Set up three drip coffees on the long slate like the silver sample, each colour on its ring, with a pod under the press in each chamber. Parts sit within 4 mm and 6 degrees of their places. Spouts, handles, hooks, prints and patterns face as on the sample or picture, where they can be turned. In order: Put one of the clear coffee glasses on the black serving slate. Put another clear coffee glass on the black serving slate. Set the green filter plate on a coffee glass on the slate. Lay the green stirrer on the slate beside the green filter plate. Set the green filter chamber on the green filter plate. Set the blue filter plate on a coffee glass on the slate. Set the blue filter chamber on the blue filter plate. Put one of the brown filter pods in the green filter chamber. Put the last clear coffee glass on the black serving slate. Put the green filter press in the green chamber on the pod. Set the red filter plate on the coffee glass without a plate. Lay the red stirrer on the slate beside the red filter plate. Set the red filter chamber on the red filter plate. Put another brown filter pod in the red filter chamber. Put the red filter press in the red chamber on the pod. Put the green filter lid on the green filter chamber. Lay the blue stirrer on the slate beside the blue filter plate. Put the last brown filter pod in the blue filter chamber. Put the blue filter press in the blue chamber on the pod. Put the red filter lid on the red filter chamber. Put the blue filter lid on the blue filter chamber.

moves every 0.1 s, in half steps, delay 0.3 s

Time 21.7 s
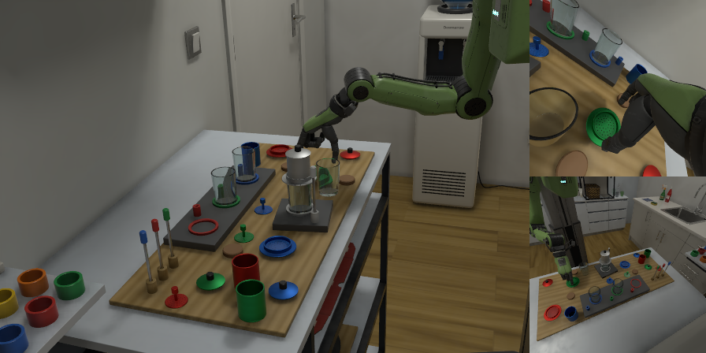C526 R523666619500600500406500535050t515502625i515591625m507544574r490540566e619631617

R501524499500498500500t500503500i500497500
R501532499
R501532499500498500500t500507500i500493500m500500497r500500497
R500526500500498500500t500501500i500499500m499500500r500500501
R500520500500498500500t500505500i500495500m500500499r500500499
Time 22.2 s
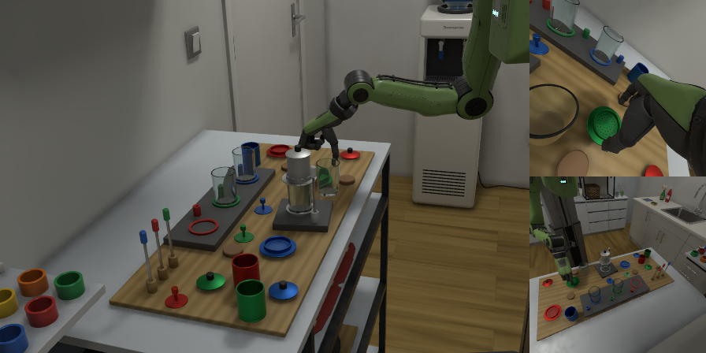C526 R523670619500600500406500534048t515503625i515589625m507544574r490540566e620631616

R500512500t500499500i500502500m500500502r500500502
hold
Rt500498500i500503500
Rt500504500i500496500
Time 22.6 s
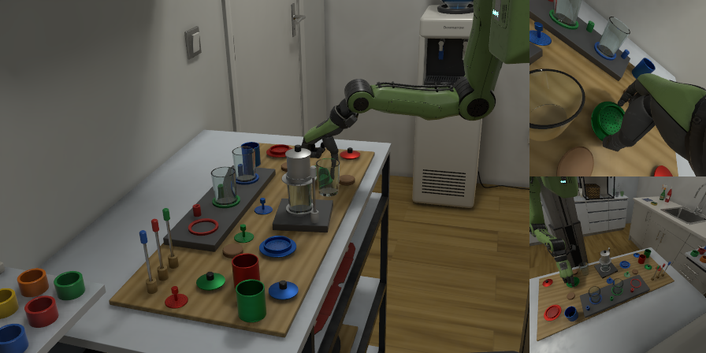C526 R523675619500600500406500533042t515508625i515585625m506544573r490540565e620632616

Rt500504500
hold
Rt500503500i500495500
Rt500504500i501500500
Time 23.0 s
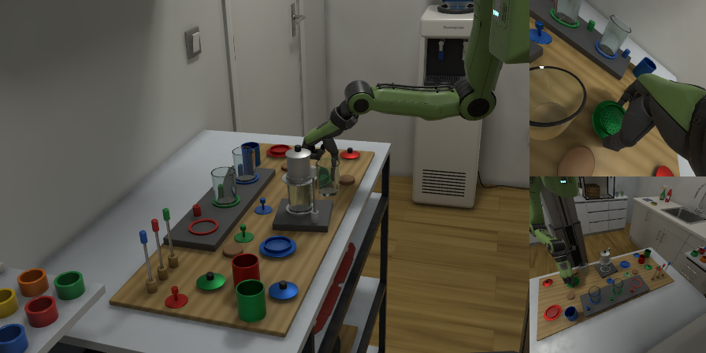C526 R523675619500600500406500533039t515509625i515584625m506544574r490540566e620632616

hold
Rt500499500
Rt500503500i500495500m500500499r500500499
Rt500506500i500491500m500500497r500500497
hold
R499492499m500500497r500500497
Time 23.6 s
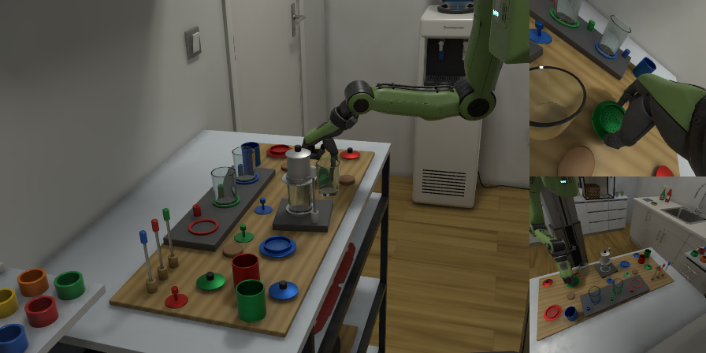C526 R523675619500600500406500533038t515511625i515584625m506544574r490540566e620632616

R499480499m500500497r500500497
R484462490m500500497
R463452475500494500500t501508499i501493499m500500497r500500497
R441442460500488500500
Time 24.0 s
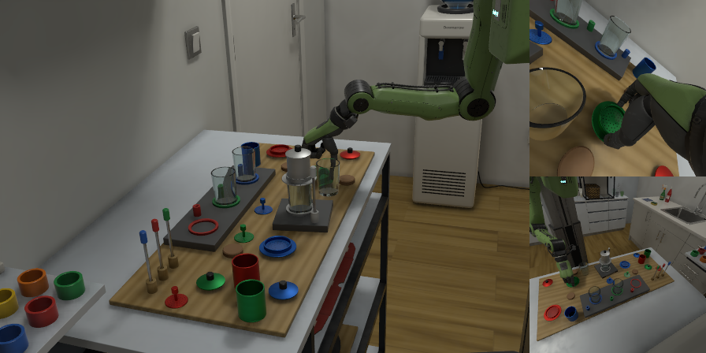C526 R523673619500600500406500533036t515511625i515581626m506544570r490540562e620632616

R427440452500484500500m500500497r500501498
R421438449500482500500
R420438448500480500500
R419442446500480500500m500501498r500501498
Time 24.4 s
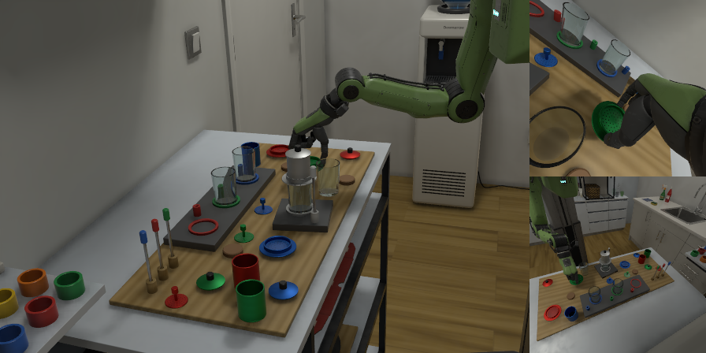C526 R513662612500600500404500526036t515511624i515581625m506544567r490540559e608631611

R417450445500478500500
R414456442500478500500
R413460441499478501500
R411466439499480501500
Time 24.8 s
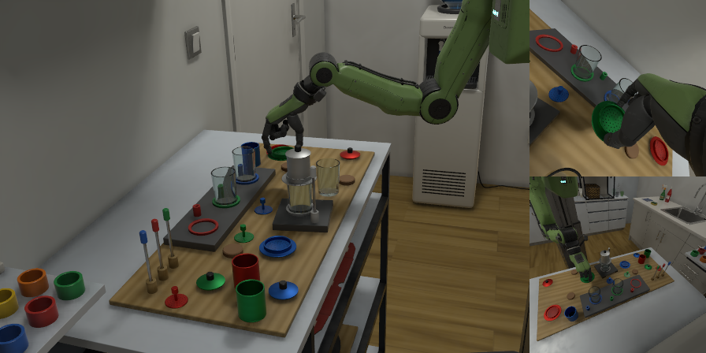C526 R494650600500600500401500510036t515512624i515581625m506545564r490542557e589627602

R411476439499480501500
R416490443500482500500
R426508450500486500500
R441520460499490501500
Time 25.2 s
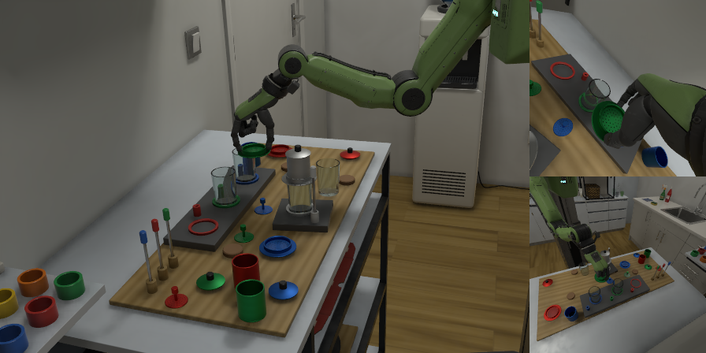C526 R476643588500600500400500496036t515512624i515581625m506545564r490542557e572616594

R460524472500494503500
R477518483
hold
R499502499
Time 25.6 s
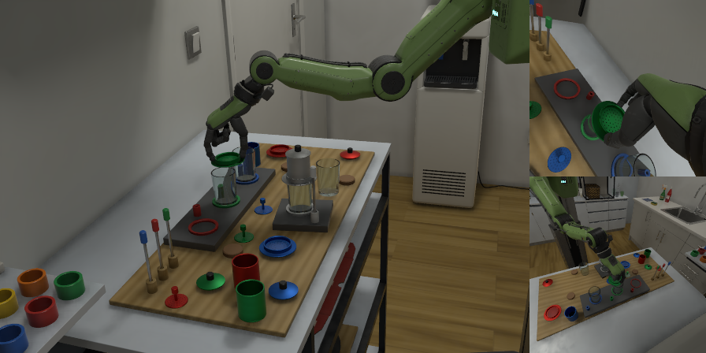C526 R465646581500600500401500489036t515512624i515581625m506545564r490542557e562606590

R501502501500500500500
hold
R500500500
R500502500
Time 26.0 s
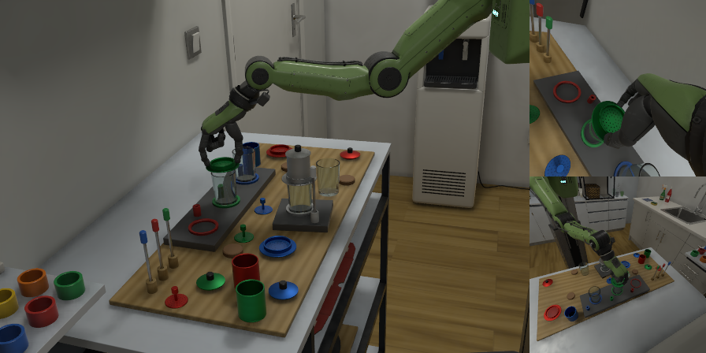C526 R464648580500600500401500489036t515512624i515581625m506545564r490542557e561605589

R500506503
R499510504
R500512503
R500510500
R500510500
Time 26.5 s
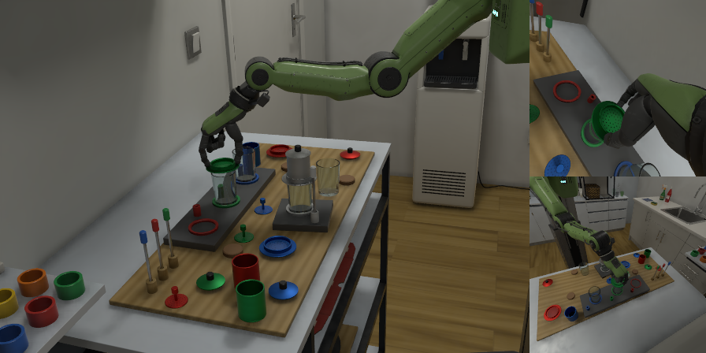C526 R464649581500600500401500489036t515512624i515581625m506545564r490542557e561605590

R500510500
R500508500
Rt500504500i500496500
R500504500500500500500t500501500i500500501
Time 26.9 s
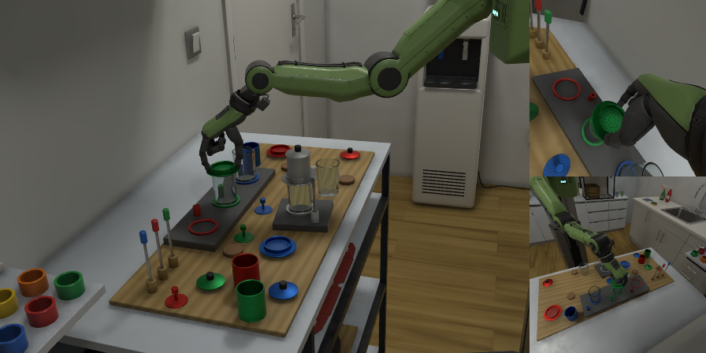C526 R464651581500600501401500489036t515512624i515581625m506545564r490542557e561605590

Rt500498500i500502500
Rt500497500i500503500
Rt500496500i500503500
Rt500492500i500507500m500499503r500499502
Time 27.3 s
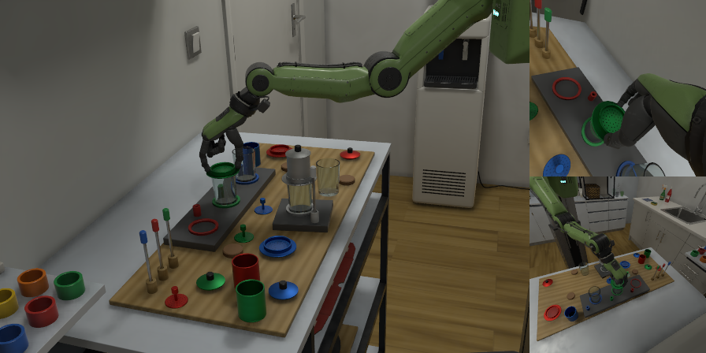C526 R464651581499600500401499489038t515511624i515583626m506545564r490542557e561606590

Rt500492500i500508500m500499505r500499505
Rt500493500i500508500m500500506r500498506
Rt500499500i500505499m500500506r500499506
Ri500500499m500500505r500500504
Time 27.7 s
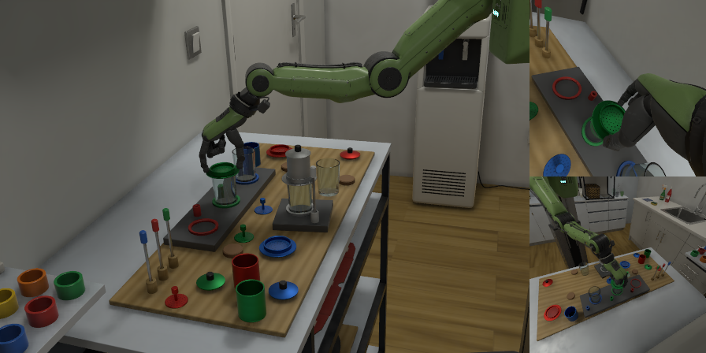C526 R464652581500600501401500489049t515503624i515591626m506544568r490541560e561606590

R500496500t500502500i500498500r500500503
Ri500497500m500500502
R500494500
R500494500i500499500
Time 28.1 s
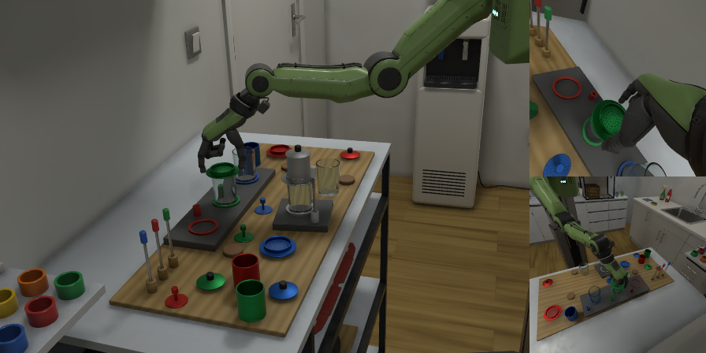C526 R464652581500600501401500489050t515502624i515592625m506544573r490540565e561606590

R500492500
R500490500
R500488500
R500486500
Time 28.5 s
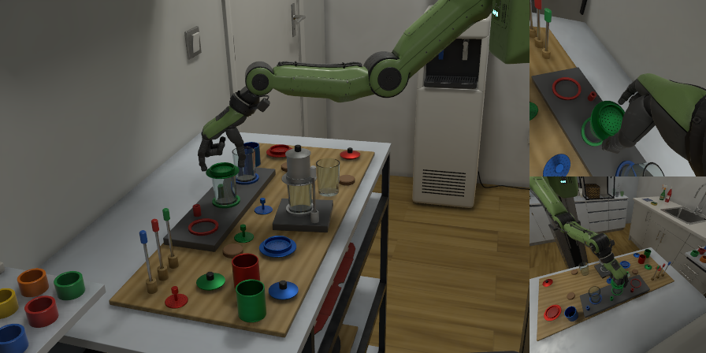C526 R464650581500600501401500489049t515503624i515590625m506544574r490540566e561606590

R501486499
R499486499
R501488499
R500490500
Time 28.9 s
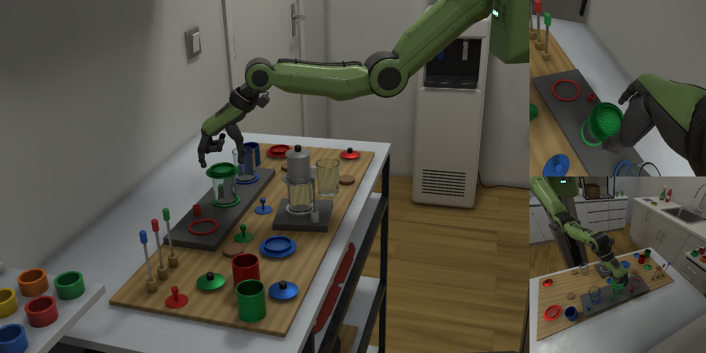C526 R464648581500600500401500489049t515503624i515590625m506544574r490540566e561605590

R500492500t500508500i500490500
R499494499t500512500i500487500
R500494500t500512500i500487500
Rt500511500i500488500
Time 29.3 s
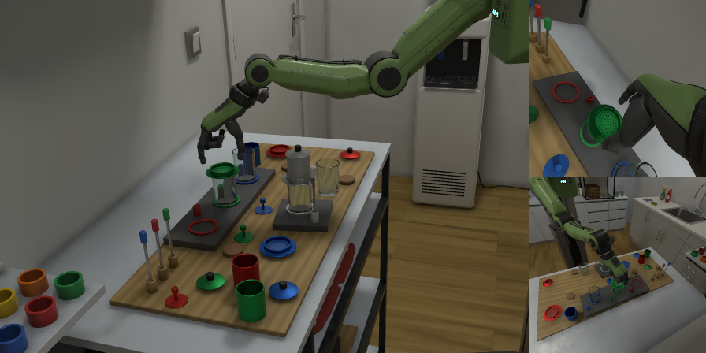C526 R464646581500600500401500489047t515504624i515589625m506544574r490540566e560605590

R500500500t500509500i500490500
Rt500509500i500495500
Rt500504500
Ri500495499m500500499r500500499
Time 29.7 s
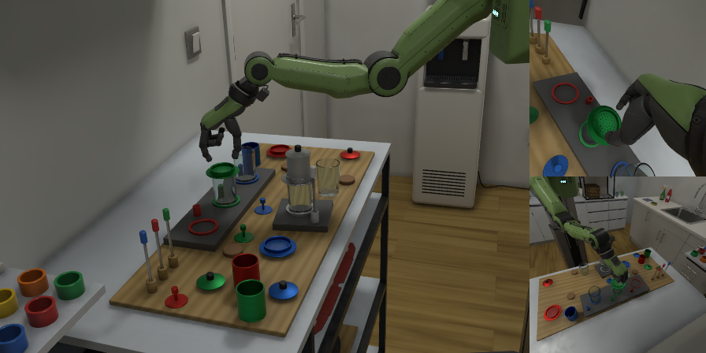C526 R464645581500600500401500489025t515518624i515572625m506544574r490540566e560605590

Rt500503500i500498500m500500501r500500501 B497500508
Rt500504499i500497499m500500499r500500499 B492500523
Rt501502500i500500501m500500501r500500501 B486499542
R503496494t500503500i500498500m499500500r500500499 B481499557
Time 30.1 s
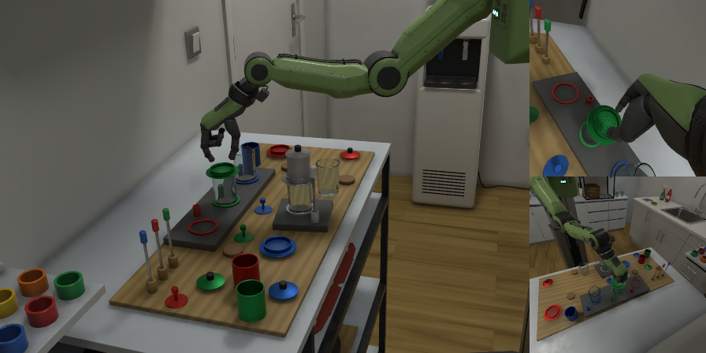C526 R464645580500600500401500488018t515523624i515568625m506544574r490540565e560605589

Rt500500501i500501501m500500501r500500501 B478499567
B476498570
R500500500t500499500 B477498569
B479499561
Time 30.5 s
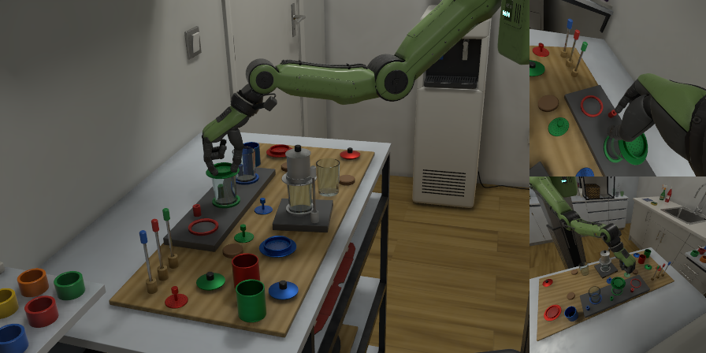C526 R469645554500600500403500474014t515526624i515567625m506544574r490540566e563605577

R500500500 B484499547
R500500503 B489500532
R499502504 B496500515
R497502503500500500500 B508500509
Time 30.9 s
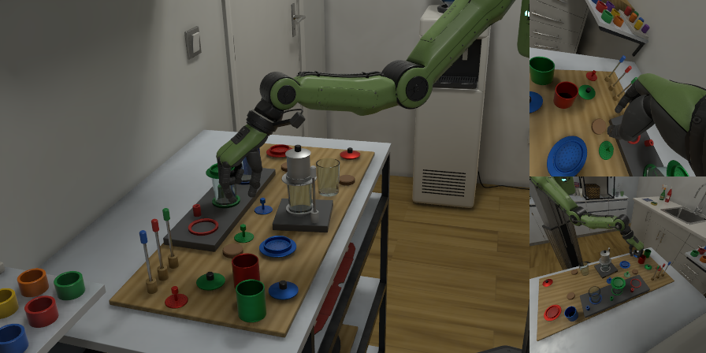C526 R480645524500600500410500457016t515526625i515569626m506544574r490540566e568605564

R496502501 B525500517
R496504496 B541501531
B550502539
R493508490 B551502539
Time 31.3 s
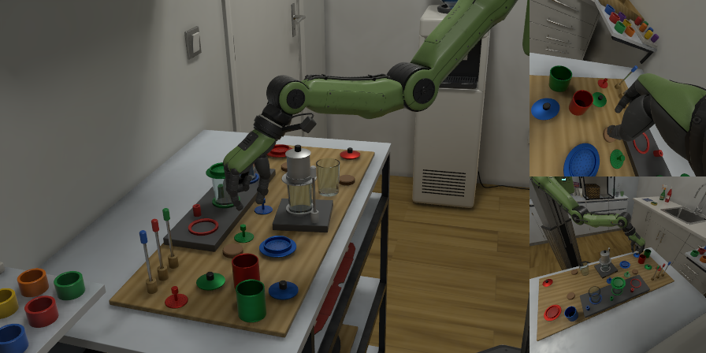C526 R478644514499600500412499453016t515525624i515569626m506544574r490540566e565605559

B544501532
B529501521
hold
R509492508
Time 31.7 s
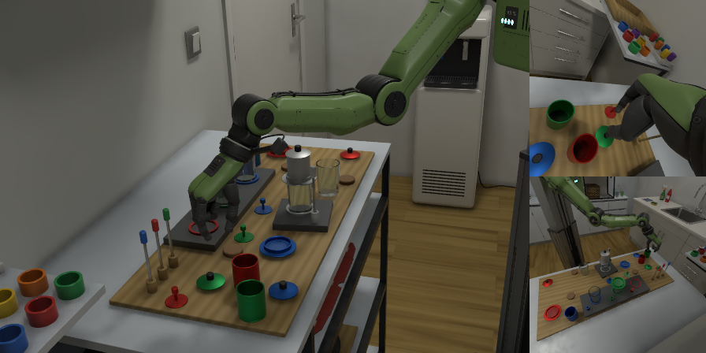C526 R465646488500600500417500444016t515525624i515569626m506544574r490540566e547605542

hold
hold
hold
hold
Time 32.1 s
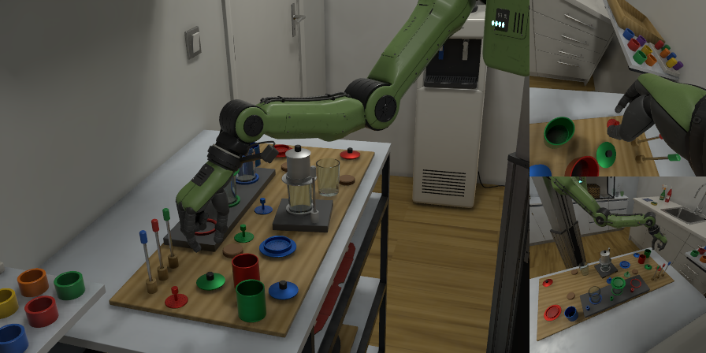C526 R465645486499600500418499443016t515525624i515569626m506544574r490540566e545605539

hold
hold
hold
hold
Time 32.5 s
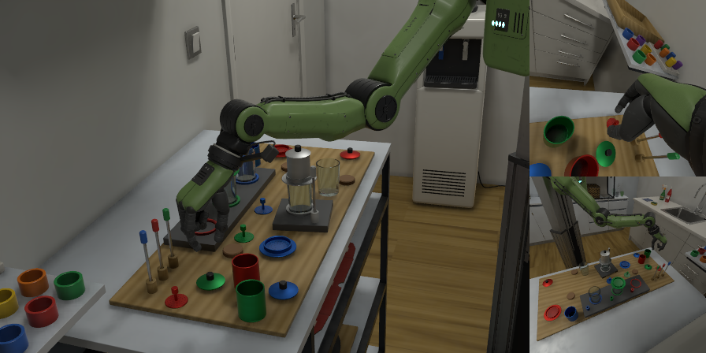C526 R464645486500600500418500443016t515525624i515569626m506544574r490540566e545605539

R490496510500504500500
R481488526499512499500
R465478550497522497500
R453472566494530497500
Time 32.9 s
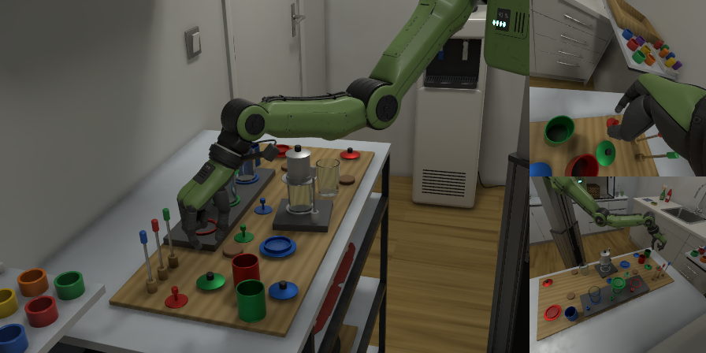C526 R464645486499600500417500444016t515525624i515569626m506544574r490540566e545605539

R443468576494536497500
R442470580493538496500
R443480579491538497500
R446494576493536499500
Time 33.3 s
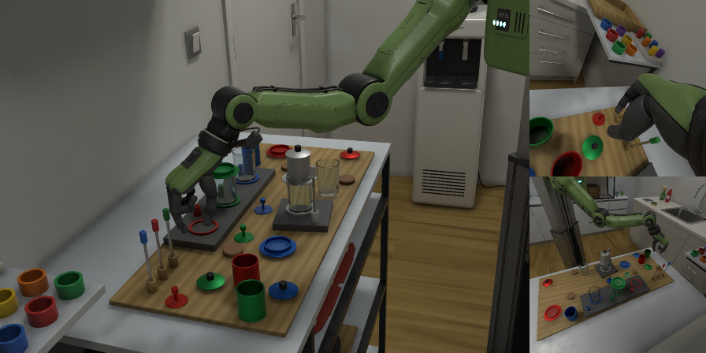C526 R455640498501600497408500461016t515525624i515569626m506544574r490540566e540603545

R453508569494530500500
R460516559496524499500
R471518541497516500500
R481514529500510500500
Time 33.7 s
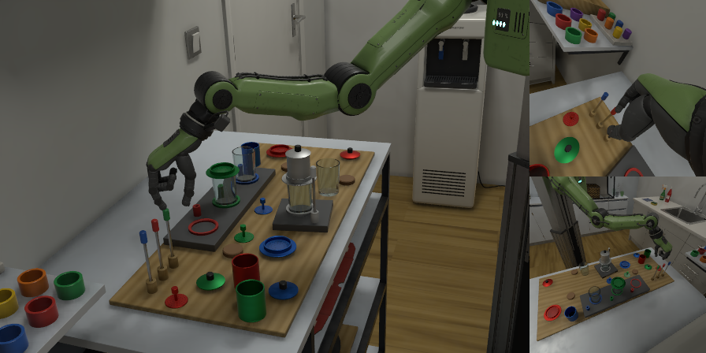C526 R444638513501600491401500485016t515525624i515569626m506544574r490540566e534600552

R492508514
hold
hold
hold
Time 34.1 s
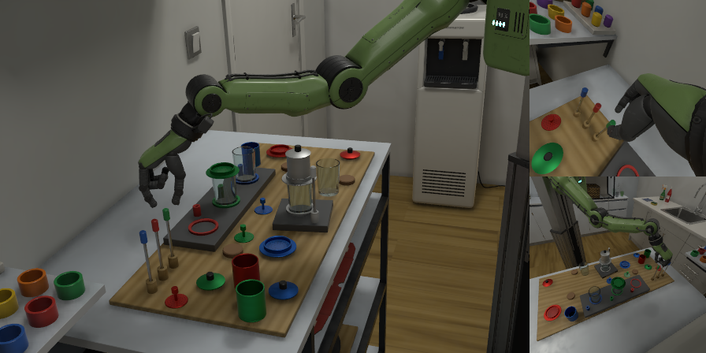C526 R440641519501599490400501493016t515525624i515569626m506544574r490540566e531598555

R500510500
R500522503t500503500i500496500
R501530501500500500500t500505499i500495499m500500499r500500499
R500532500t500503500i500496500m499500500
R501528499t500504499i500496499m500500499
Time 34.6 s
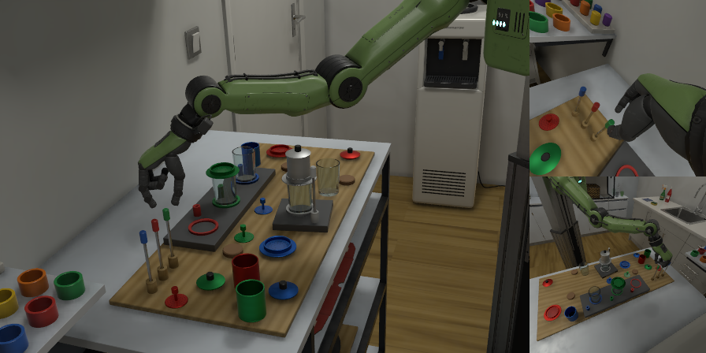C526 R440644520501599490400500493014t515527624i515567626m506544574r490540566e531598555

R500518500t500499500i499500500m500500501
R500510500t500499500r500500501
hold
hold
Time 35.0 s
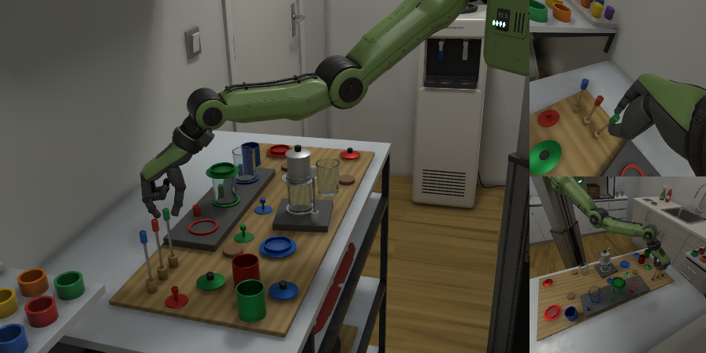C526 R440648520501599490400500493008t515530624i515563625m506544574r490540566e532598555

Rt500503500i500496500
Rt500504500
Ri501495500
Rt500504500i501495500
Rt500503500i501495500
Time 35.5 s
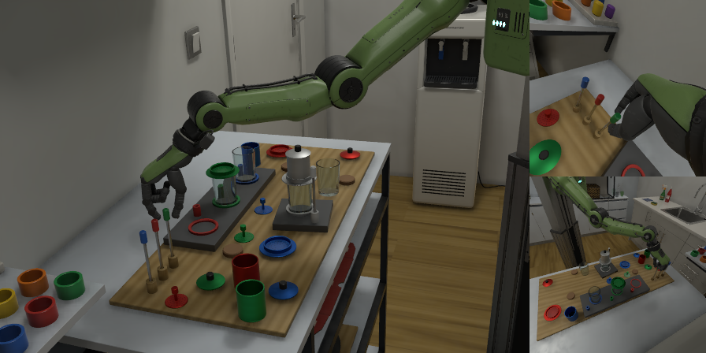C526 R439649520501599490400500493007t515531624i515562625m506544575r490540566e532598555

Rt500503500i500495500
Rt500502499i500497499m500500499r500500499
Rt500503499i500497498m500500497r500500497
R500498500t501506498i501495498
